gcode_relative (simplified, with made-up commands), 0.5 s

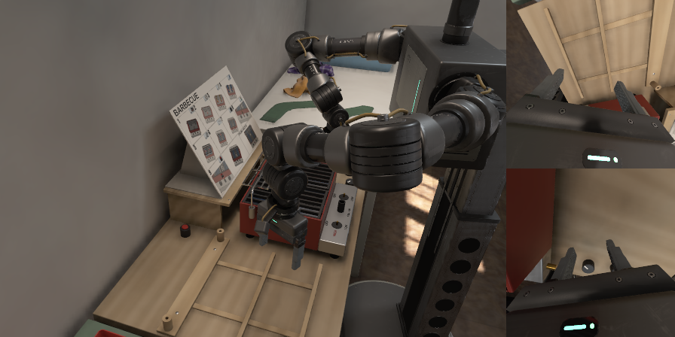R 299 -195 76, 0 0 -100, 29 -96 0, 56. L 450 388 193, 0 0 -100, 76 -65 0, 94. Base. Camera 446 1085 859, 8 -84 -53, -99 -11 2

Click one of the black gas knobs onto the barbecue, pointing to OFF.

T2 G91 G1 X0.2 Y0.3 Z-0.5
M100 (base) -57.7 0.3 -0.3
